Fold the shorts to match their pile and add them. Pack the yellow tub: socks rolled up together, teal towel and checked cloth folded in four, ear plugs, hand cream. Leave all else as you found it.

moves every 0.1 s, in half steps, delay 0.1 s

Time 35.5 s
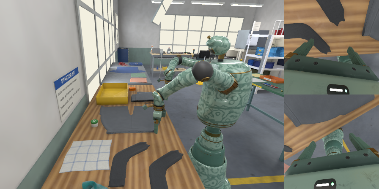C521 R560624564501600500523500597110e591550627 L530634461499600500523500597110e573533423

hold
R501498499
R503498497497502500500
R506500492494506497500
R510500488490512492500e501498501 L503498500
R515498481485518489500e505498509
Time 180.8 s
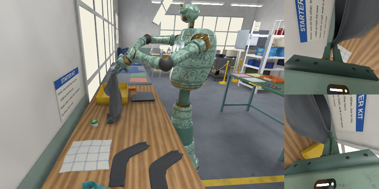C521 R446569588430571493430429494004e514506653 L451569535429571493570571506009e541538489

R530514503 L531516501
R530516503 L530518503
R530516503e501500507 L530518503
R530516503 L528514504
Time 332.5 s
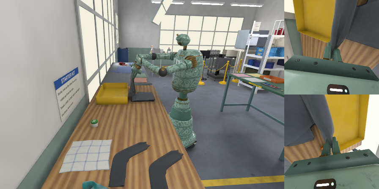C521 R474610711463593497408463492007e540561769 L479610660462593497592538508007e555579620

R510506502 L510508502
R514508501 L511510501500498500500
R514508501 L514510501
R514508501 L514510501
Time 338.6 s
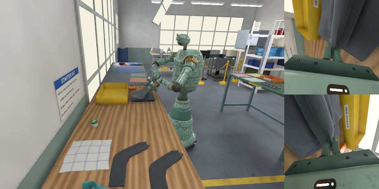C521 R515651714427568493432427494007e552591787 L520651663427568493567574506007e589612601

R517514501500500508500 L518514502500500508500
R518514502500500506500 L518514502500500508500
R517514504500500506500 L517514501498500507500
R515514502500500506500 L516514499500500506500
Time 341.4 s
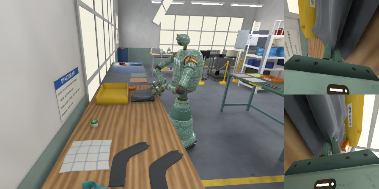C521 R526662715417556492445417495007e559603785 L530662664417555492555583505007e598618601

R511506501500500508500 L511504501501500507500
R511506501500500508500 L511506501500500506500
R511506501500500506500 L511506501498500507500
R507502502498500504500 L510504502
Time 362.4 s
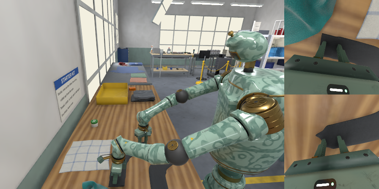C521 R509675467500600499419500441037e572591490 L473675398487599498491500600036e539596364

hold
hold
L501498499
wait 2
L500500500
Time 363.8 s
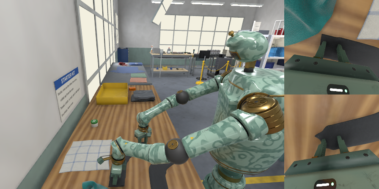C521 R509677467500600500419500441036e572592488 L472676398486599499491500600036e539597365

L501506499500500500500
hold
hold
R501504501
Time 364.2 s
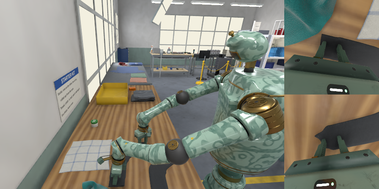C521 R509677467500600500419500441037e572592487 L472676398486599499491500600037e539597365

hold
hold
hold
R500504500500500500495 L501506501500500500495
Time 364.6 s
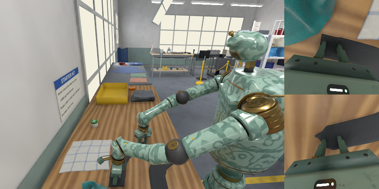C521 R509677467500600500419500441036e572592488 L472676398486599499491500600037e539597365

R499504499
R497504497500500500494 L500506503500500500494
R497504497 L501506504
R497506497500500500495 L501504504500500500495
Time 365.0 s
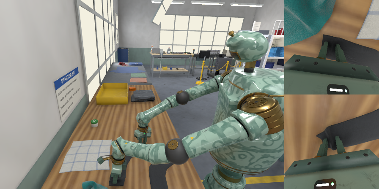C521 R509677467500600500419500441026e572592487 L472676398486599499491500600026e539597365

R497504497 L500504506
R497504497500500500495 L500506506500500500495
R497504497 L500506506
R497504497500500500494 L501506504500500500495
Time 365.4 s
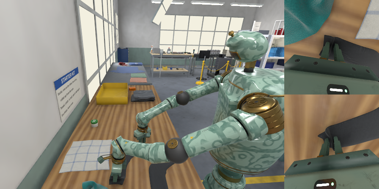C521 R508677467500600500419500441016e572592484 L472676399486599499491500600016e539597366

R497504497 L501504504
R497504497500500500497 L501504504500500500497
R497504497 L500506506
R497506497500500500495 L500506506500500500495
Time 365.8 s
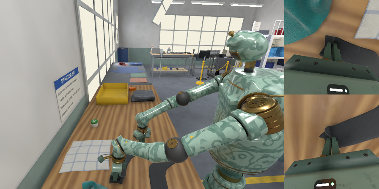C521 R507677466500600500419500441005e571592481 L472676400486599499491500600007e539597367

R496504496
L500504503
L500506503
hold
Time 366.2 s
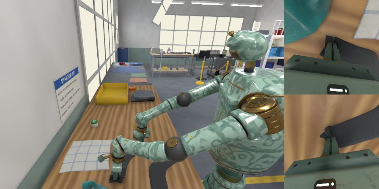C521 R507677466500600500419500441003e571591476 L472676401486599499491500600004e539596368

hold
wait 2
R500490500 L503492500
R503476497 L506478500
R507466499 L509466498
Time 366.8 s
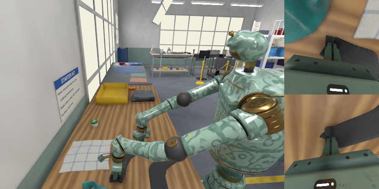C521 R507676465500600500419500441003e571591479 L472675401486599499491500600004e539596367

R511460498 L510460496499498499500
R513458496 L512460495
R514460498 L514462495
R516460496 L516462494501500499500
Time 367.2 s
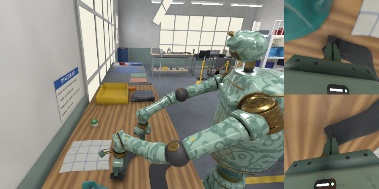C521 R508668465500600500419500441003e571588492 L474667400486599498490500600004e538595360

R520458492 L520462492
R524460491 L524462491
R527462491 L529462490
R530464489 L530464489499500499500
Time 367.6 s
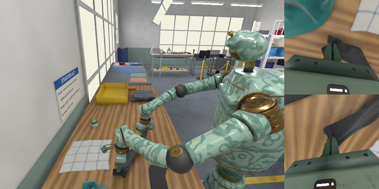C521 R512660463500600500419500441003e571584501 L478659399486599499490500600004e538593351

R532464487 L532468487
R533468489 L533470489
R533472489 L533472489
R535476487 L535476487
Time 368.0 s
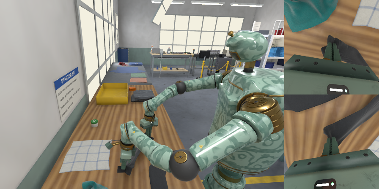C521 R519652461499600500419499441003e572581508 L484651396486599499490500600004e540591343

R535478487 L535478487
R524484491 L524486491
L510494496
R503498500 L503500500
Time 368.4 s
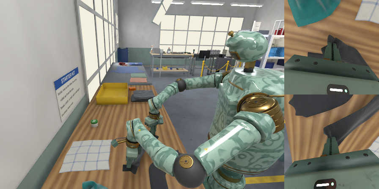C521 R525647459500600500419500441003e573578512 L491647394486599499491500600004e541589337

hold
hold
hold
hold
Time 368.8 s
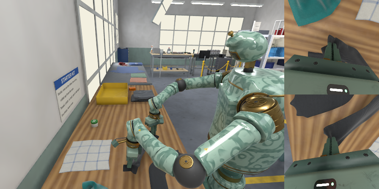C521 R525647459500600500419500441003e573578512 L491647394486599499491500600004e541589336

hold
hold
hold
hold
R500500500
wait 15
R514498495 L514498495
R526498490 L526498490
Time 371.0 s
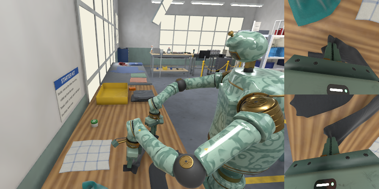C521 R525647459500600500419500441003e573578512 L491647394486599499491500600004e541589337

R533500489 L532500487
R533500489 L533500489
R532502490 L532500487500500497500
R532502490 L532502487
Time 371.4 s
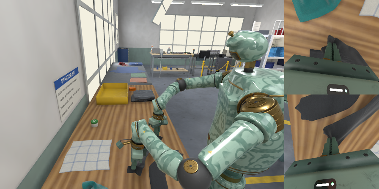C521 R532647456500600500419500441003e574578514 L497647392486599499490500600004e544589332

R532500487 L533502489
R532500487 L532500490
R532502490 L530502489
R532504490 L532504487
